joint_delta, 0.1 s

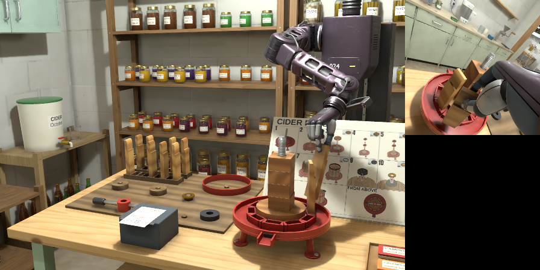R joints 86 -2 -115 79 38 -79 129, 585 86 234, 30 8 -95, 87 -44 24, 2, tips 13 28 105, 14 48 106, 6 38 53, -8 36 47, -18 35 43. Torso joints 810. Base. Camera 1692 448 526, -81 -54 -22, -55 83 -2

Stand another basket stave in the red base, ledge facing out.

R496500508481497501482498t501513496i502489496m500500500r500500500l500499501 T497 B500500500
